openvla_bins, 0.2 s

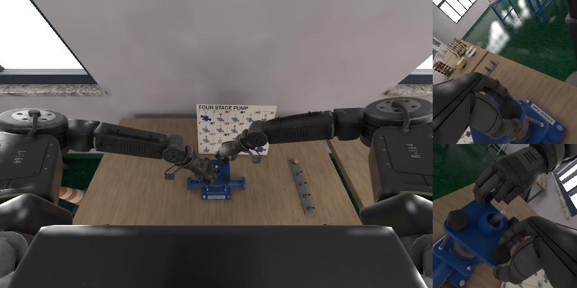R 45 71 622, 2 53 84, -100 1 2, 31, tips 8 18 104, 20 61 105, 5 61 104, -8 33 50, -18 33 45. L -44 141 577, -2 53 84, -96 -23 13, 31, tips 15 -19 104, 21 -62 105, 6 -62 105, -8 -33 51, -18 -33 46. Base. Head 0 57. Camera 1589, 0 -54 -84

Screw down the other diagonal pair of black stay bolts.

128 128 128 128 86 63 107 129 128 128 128 128 128 128 127 129 127 129 130 128 128 129 128 129 127 129 87 64 107 127 128 128 127 127 128 128 128 128 128 128 128 128 128 130 128 128 128 128 128
